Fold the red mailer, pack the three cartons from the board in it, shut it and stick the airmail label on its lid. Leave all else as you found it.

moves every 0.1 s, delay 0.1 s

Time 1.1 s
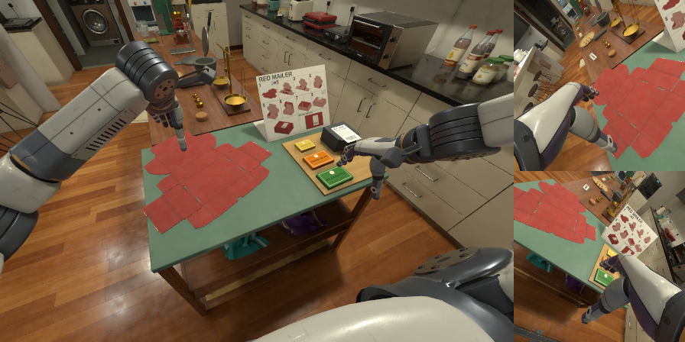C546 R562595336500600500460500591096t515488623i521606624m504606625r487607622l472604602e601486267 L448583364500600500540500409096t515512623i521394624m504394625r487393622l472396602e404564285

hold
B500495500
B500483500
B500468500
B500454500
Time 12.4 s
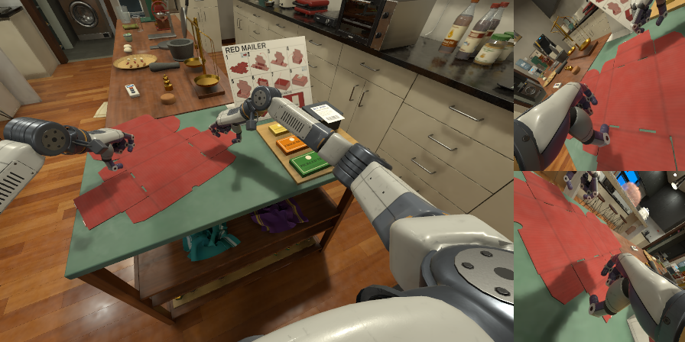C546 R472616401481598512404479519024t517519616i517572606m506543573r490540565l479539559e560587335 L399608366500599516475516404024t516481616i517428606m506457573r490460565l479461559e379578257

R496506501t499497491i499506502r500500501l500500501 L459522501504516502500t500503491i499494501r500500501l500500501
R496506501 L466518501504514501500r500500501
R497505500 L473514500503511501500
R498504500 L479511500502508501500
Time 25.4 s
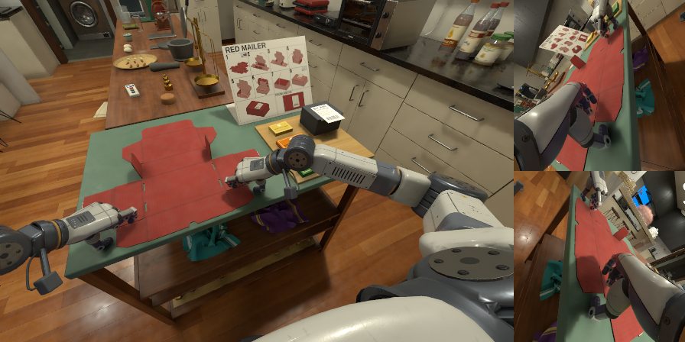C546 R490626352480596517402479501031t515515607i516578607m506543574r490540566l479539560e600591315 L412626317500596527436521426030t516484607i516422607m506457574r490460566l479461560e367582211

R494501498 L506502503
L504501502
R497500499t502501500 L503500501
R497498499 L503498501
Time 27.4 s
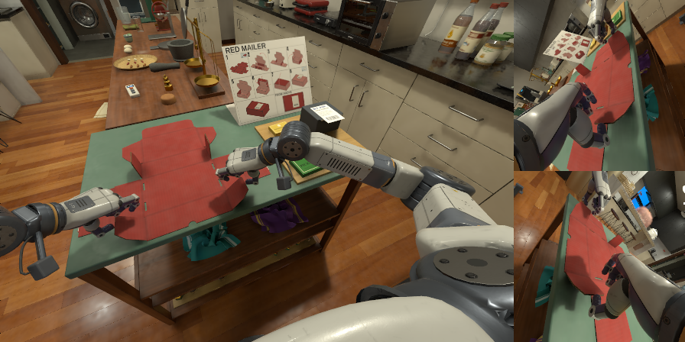C546 R486615350480596518402480501028t515518606i516578607m506543574r490540566l479539560e595590320 L417615319499596527435520426027t515481606i516422607m506457574r490460566l479461560e366581216

R490497495t505499500 L511498504t507502499
R487495493t505499500 L514497506t507502500
R485496493t505499500 L516497506t507503500
R484498492 L518499506t506503500
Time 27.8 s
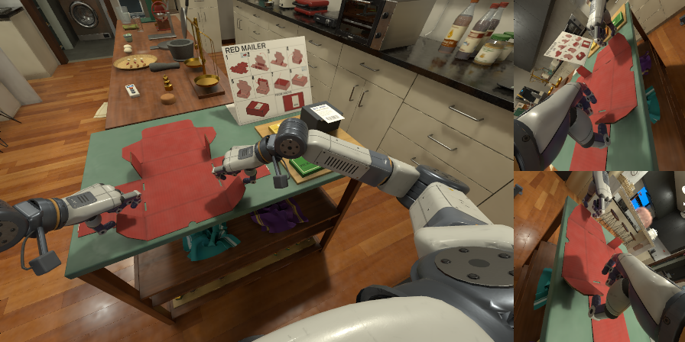C546 R483612349480596518402479501029t515517607i516578607m506543574r490540566l479539560e593590321 L419612320499596527435520427028t516482606i516422607m506457574r490460566l479461560e366581218

R483500492t506498500 L518501507
R483503492 L518504506t506503500
R484506492 L517507506t506504500e504505512
R485510492t505496500 L516510506
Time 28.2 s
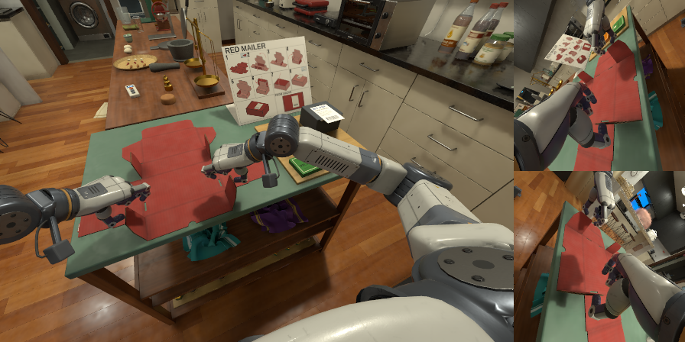C546 R477609346480596518402479501028t516518606i516578607m506543574r490540566l479539560e587591324 L425609323500596527435520427028t516482606i516422607m506457574r490460566l479461560e367583225

R487513493t505495501 L514513505t506506501
R488515494 L513516504t506507501
R488517495499501500500t505492501 L512517504499498499500t505509501
R488518496497505501500t504489502 L511514508500494496500t503508500
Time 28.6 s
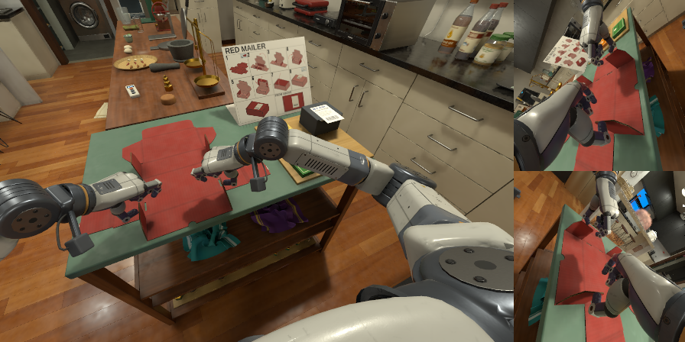C546 R471609344479596518402479501023t517522605i516578607m506543574r490540566l479539560e582593326 L431610325500597526435520426027t519482607i516422607m506457574r490460566l479461560e369585230

R486508497495510504500t501494500 L512505509499491493500
R487506496493512504500t499497500 L511506507499489492500t500502499
R488508497493512504500t498499499 L510508507499488492500t499501499
R489511499493512505500t498501499 L508512507498488492500t498500499
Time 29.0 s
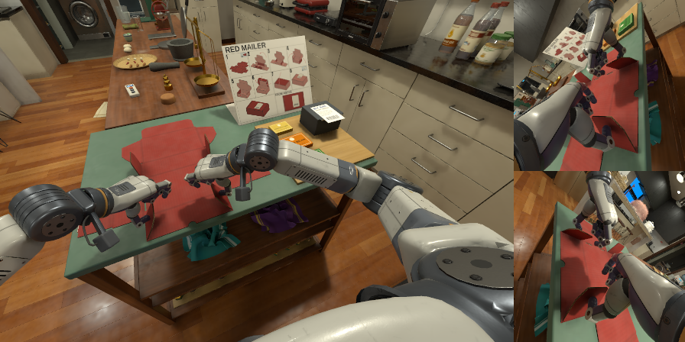C546 R466614341479597513404477514034t520511608i516578607m506543574r490540566l479539560e577599324 L436614328505597525446523419034t522488608i516422607m506457574r490460566l479461560e372590232

R491512500493512505500t498502499 L506513506499488492500t497499498
R494513500494512505500t498502498 L504513505499488492500t496498498
R496513500495511505500t498502499 L503513503500489493500t496499498
R498513501495509504500t498501499 L501512502500491494500t497499498
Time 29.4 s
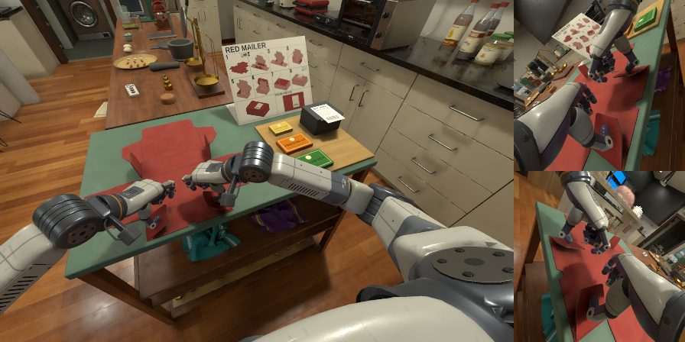C546 R462619341474596507410473533032t517514607i516578607m506543574r490540566l479539560e575605320 L439620330512596524464527410032t518486607i516422607m506457574r490460566l479461560e376596232

R499511502496508504500 L500511502500492494500t498500499
R499507501t499500499 L499507502
R500503500499502501500
hold
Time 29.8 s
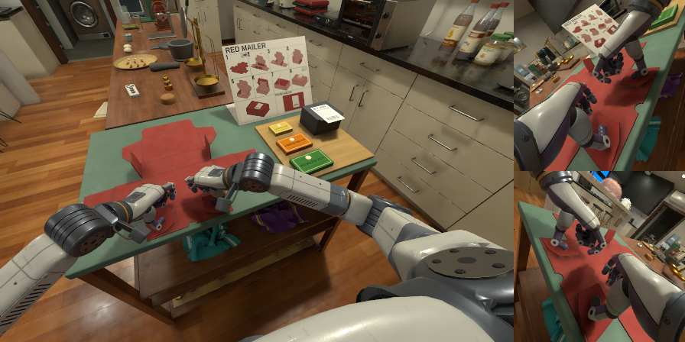C546 R462623341469595505415470544030t515516607i516578607m506543574r490540566l479539560e575610316 L440623331517595525477529407030t515484607i516422607m506457574r490460566l479461560e378601230

hold
R504486502501496498500 L495487497500503502500
R510471504503493496500t501499499 L490471495500506504500t501502499
R516462507505490495500t501499500 L485461493500510506500
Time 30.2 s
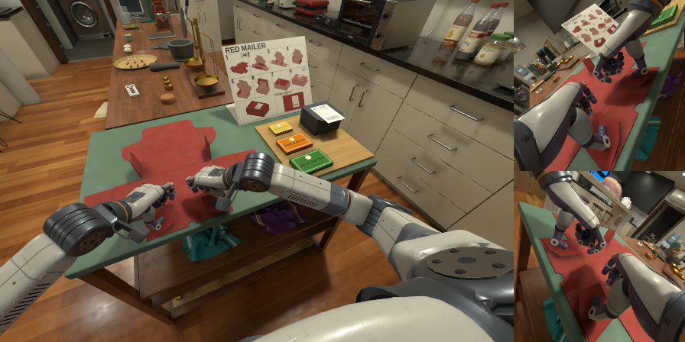C546 R462621341470595504415472544030t515516607i516578607m506543574r490540566l479539560e575608317 L439621331517595525475528407030t515484607i516422607m506457574r490460566l479461560e377599230

R519464507505488495500 L482463491499512508500t501501500
R522469514506488494500 L476469493499512509500
R523480520507490494500 L470481496500510509500t500499500
R526492529507491495500 L460493500501509508500t500499500
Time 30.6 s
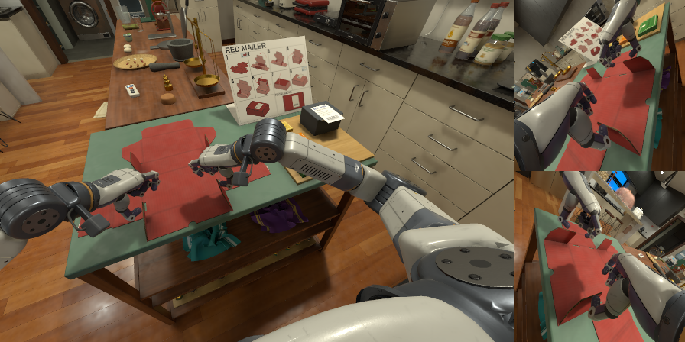C546 R470607345477597508407476527030t516516607i516578607m506543574r490540566l479539560e580596325 L431606327509597522458524413031t516485607i516422607m506457574r490460566l479461560e371587230

R530502535506492496500 L453502501501508507500
R533509540505493498500 L449509502502508505500
R535514541504493499500 L447514502503508504500t500501500
R535517541504492500500 L446517501502507503500
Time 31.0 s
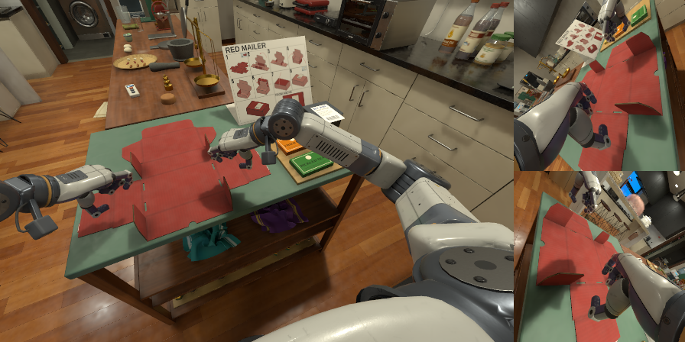C546 R483606359481597514403479514030t516516607i516578607m506543574r490540566l479539560e588590324 L412606328502597524445521419030t516484607i516422607m506457574r490460566l479461560e367581223

R533518540504493500500 L448518502502507503500
R527520539503495499500 L453520505502505503500
R520522535502497499500 L461522508501503502500
R513522529 L470521510
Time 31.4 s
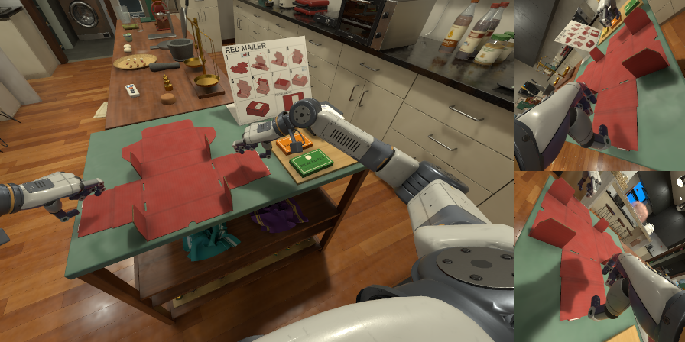C546 R497613377480596517402479503030t516516607i516578607m506543574r490540566l479539560e593589322 L390613329501596527437521425031t516485607i516422607m506457574r490460566l479461560e367582219

R508519522 L479519509
R504511512 L488512505
R501503504 L496504502
hold
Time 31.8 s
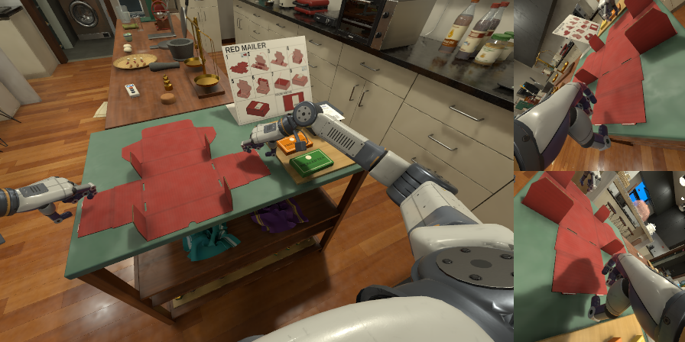C546 R501621386480596517402479502030t516516607i516578607m506543574r490540566l479539560e590591322 L380621332501596527436521426031t516485607i516422607m506457574r490460566l479461560e368585223

hold
R498508500 L499508501
R497515501 L498515502e501502501
R497515500 L500515502
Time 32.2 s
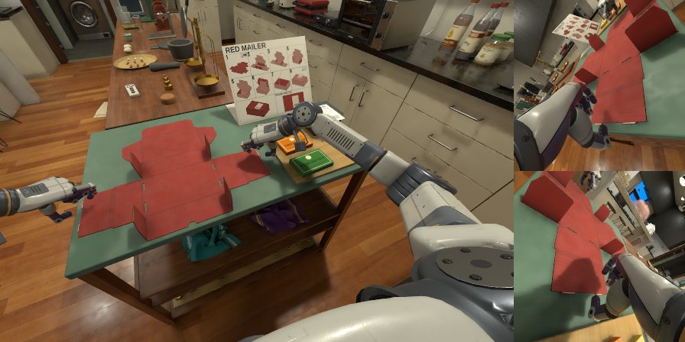C546 R501622387480596518402479502030t516516607i516578607m506543574r490540566l479539560e589591323 L379622333500596527436521426031t516485607i516422607m506457574r490460566l479461560e368585223

R497509500 L501509502
R496505498 L504505501
R495502497 L506502502
R493502497 L507502503
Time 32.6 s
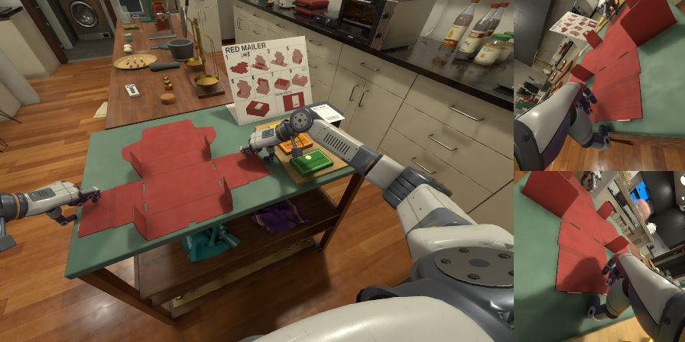C546 R499626387480596518402479502030t516516607i516578607m506543574r490540566l479539560e588593322 L380626333500596527436521426030t515485607i516422607m506457574r490460566l479461560e369586224

R493501498 L506502503t501500500
Re501498501 L504501502
R498500499 L503500502t501499500
R497498499t501501500 L503498502
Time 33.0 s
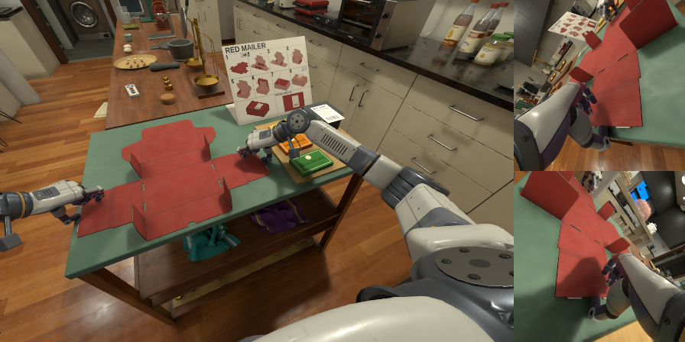C546 R497626386481596518402480502031t515515607i516578607m506543574r490540566l479539560e588593323 L381626334500596527436520426031t515485607i516422607m506457574r490460566l479461560e369586225

R497496499t502501500 L503496502
R496493498 L504494502t502498499
R495491497t503502499 L505492501
R494490497t503503498 L507490502t503497498
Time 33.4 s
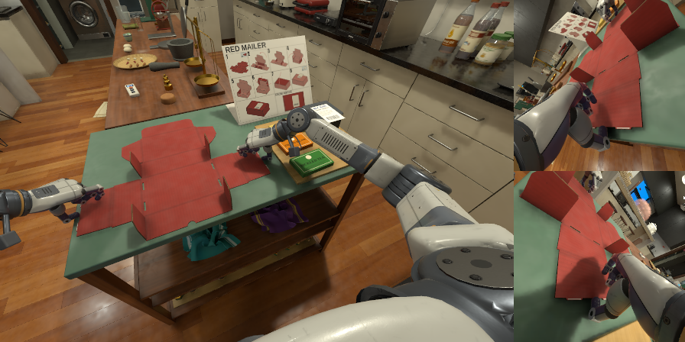C546 R497625385481596518402480502032t514514608i516578607m506543574r490540566l479539560e588592323 L382625334500596527436520426032t514486608i516422607m506457574r490460566l479461560e369586225

R493490497 L508489503
R492488496t503504497 L509489504t504496498
R490487495t504505497 L510488504
R489487495 L511488505t505495497
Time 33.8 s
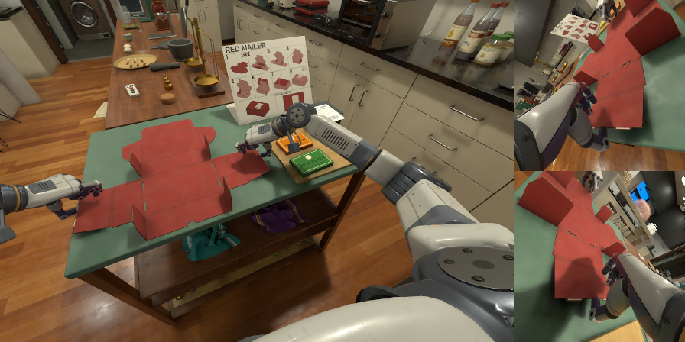C546 R496620385481596518402480502032t514513608i516578607m506543574r490540566l479539560e588591324 L383620335499596527436520426032t514486608i516422607m506457574r490460566l479461560e368584225

R487488495 L513487505
R485488494t505504498 L515487506
R484489493 L516489507t506497498
R483491493 L516491508
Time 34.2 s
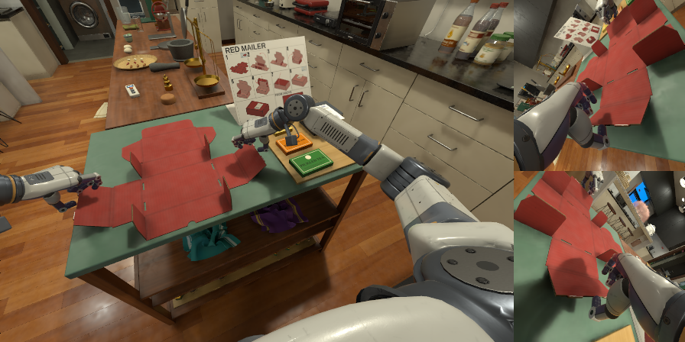C546 R493613384481596518402480502029t515516607i516578607m506543574r490540566l479539560e586589326 L385613336499596527436520426029t514483607i516422607m506457574r490460566l479461560e368582227

R483492493t505501499 L517493508
R484494493t504499499 L516495507t504501499
R486494494t504498500 L514495506t503502500
R494494497t502497500 L507494502t503504500
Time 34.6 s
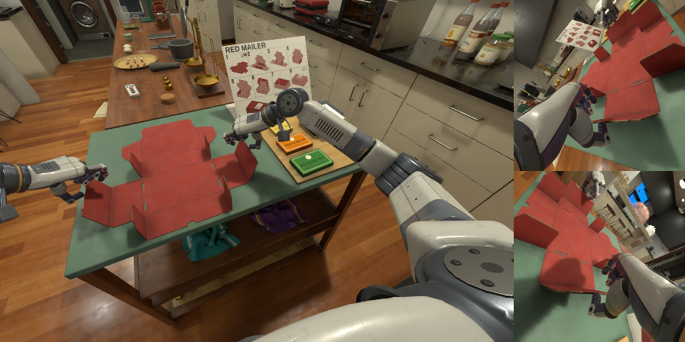C546 R488609381481596518402480502026t517520606i516578607m506543574r490540566l479539560e583588328 L391609339500596527436520426026t517480605i516422607m506457574r490460566l479461560e368581230

R505493502500499501500t498497501 L496493498500501500500t499504501
R517497505500493500500t497497501 L485496491500507501500t497503501
R524502507500486498500t497498500 L479502487499514501500t496502500
R526504508500483497500t498499500 L477505486498517501500e499495501
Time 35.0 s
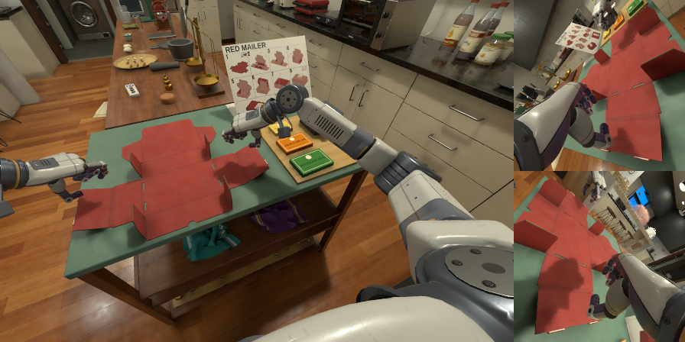C546 R489606381480596517402480497030t518516607i516578607m506543574r490540566l479539560e583587328 L390606338501596526432520429030t518484607i516422607m506457574r490460566l479461560e368581230

R523504507500484498500 L479504487499516501500t499500500
R514502504500490499500 L487502491499510501500
hold
hold
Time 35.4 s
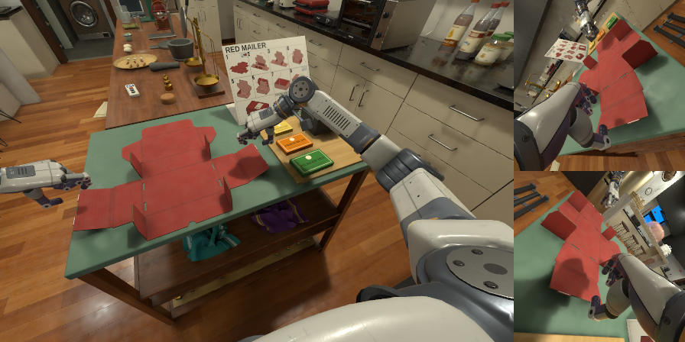C546 R498608384479597513404482477030t516516607i516578607m506543574r490540566l479539560e583586329 L383608332505597524419518445030t516484607i516422607m506457574r490460566l479461560e368580231

R500501500500500500500 L500500501500500500500
hold
L500500500
Ri500500501
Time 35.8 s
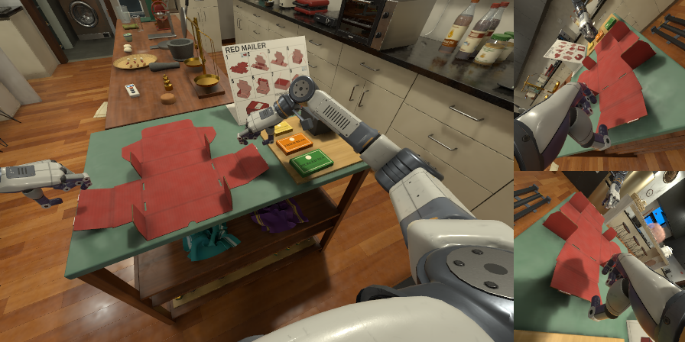C546 R498608384479597513404482476030t516516607i516578607m506543574r490540566l479539560e583586329 L383608332505597524418518445030t516484607i516422607m506457574r490460566l479461560e368580231

Rt501498504i499503506
Rt503491512i498511514
Rt500483516i499521515
Rt497477511i501521508
Rt499483504
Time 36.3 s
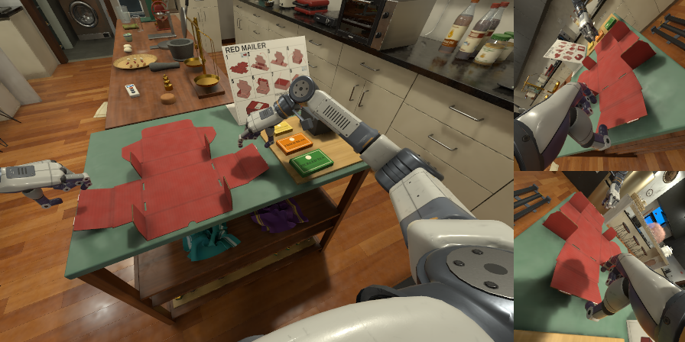C546 R498608384479597513404482476054t517502622i514598624m506543574r490540566l479539560e583586329 L383608332505597524418518445030t516484607i516422607m506457574r490460566l479461560e368580231

Rt499491499i501505499
Rt500497499i500501500
Ri500501500
hold
Li500500501
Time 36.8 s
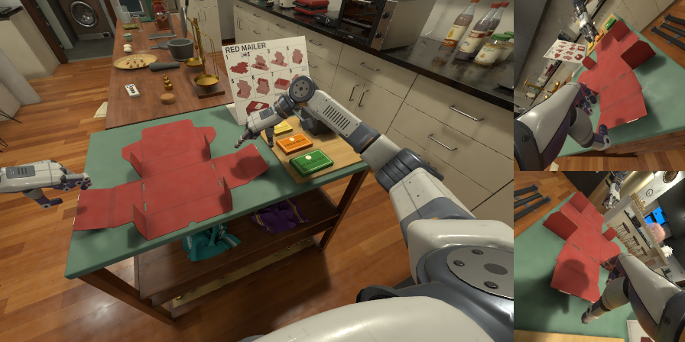C546 R498608384479597513404482476072t515488623i515606623m506543574r490540566l479539560e583586329 L383608332505597524418518445030t516484607i516422607m506457574r490460566l479461560e368580231

Lt501503506i500495508m500500508r500501503
Lt501511514i501485516m499494527r500502518l501502510
Lt500520515i502478514m498468545r498482545l500495533
Lt496523509i504484508m498446539r496445550l496466546
Lt501516502i504493502m499452520r498441533l491438530
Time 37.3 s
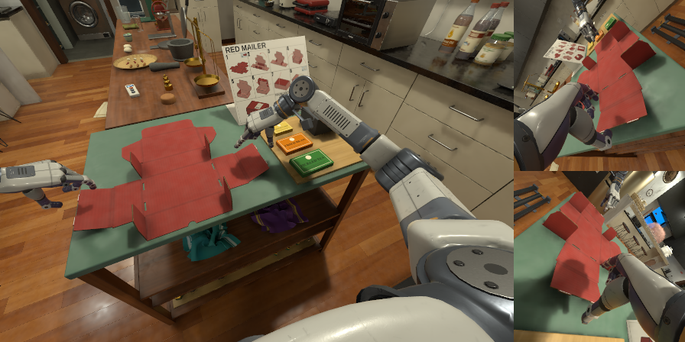C546 R498608384479597513404482476072t515488623i515606624m506543574r490540566l479539560e583586329 L383608332505597524418518445055t517496621i516404623m505448606r490460591l480464575e368580231

Lt500506500i503496500m500473504r500459508l493447508
Lt500503499m500486499r501483498l499474496
Lt499501500r500490498l501491496
Lm500495500
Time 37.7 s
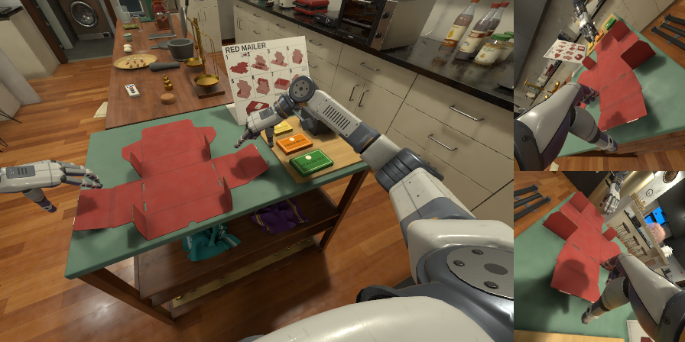C546 R498608384479597513404482476072t515488623i515606624m506543574r490540566l479539560e583586329 L383608332505597524418518445096t516511623i521396625m504398626r488400623l472402605e368580231

R502501500t500513502i500485502 L505498501499501501500t499486501i500509500m500511500r500510500l500521505
R505503501500498501500t500515502i500482502 L518494505496503501500t500483501i500512500r500512500l500526506
R508504502499497502500i500485501 L533490509494505502500t500486501i500512500m500512500r500511500l500520503
R510505502499497503500t500506500i500489500 L543487513492507503500t500488500i500512500m500512500r500511500l500505500
